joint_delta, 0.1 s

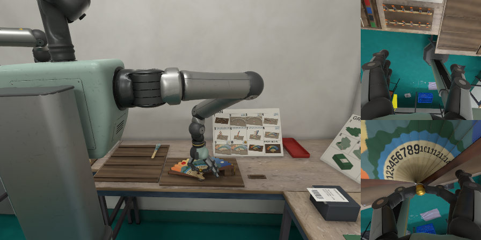R joints 85 72 -121 119 -62 -20 -123, 349 -386 48, -1 -7 -100, -22 -97 7, 14, tips 0 -18 129, 23 78 145, 0 14 130, -23 85 142. L joints 161 55 -143 119 -83 35 -132, 418 358 416, -1 0 -100, 0 -100 0, 126, tips 0 76 145, 23 -74 147, 0 -74 147, -23 -74 147. Torso joints 825. Base. Camera -510 -392 632, 94 11 -33, 10 -99 -5

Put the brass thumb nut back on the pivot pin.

R498500503499498502527486t500503499i500500500m500494497r500500500 B500500500
